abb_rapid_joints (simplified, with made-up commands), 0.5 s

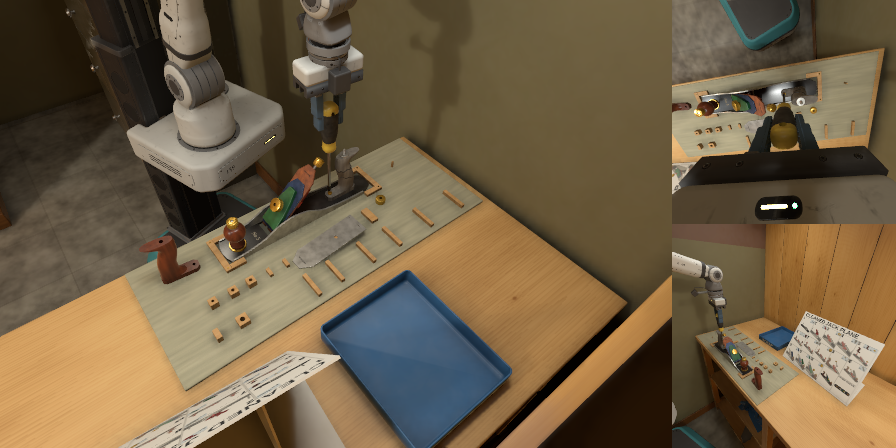R joints 7 5 103 0 72 15, 496 -51 1030, 0 0 -100, 37 93 0, 31. Torso joints 367. Camera 893 -594 1510, -38 54 -75, 81 58 1
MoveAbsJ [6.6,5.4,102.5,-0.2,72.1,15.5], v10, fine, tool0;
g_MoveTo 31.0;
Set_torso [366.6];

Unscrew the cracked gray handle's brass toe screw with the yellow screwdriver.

MoveAbsJ [6.8,6.0,102.3,-0.2,71.7,18.8], v10, fine, tool0;
g_MoveTo 21.5;
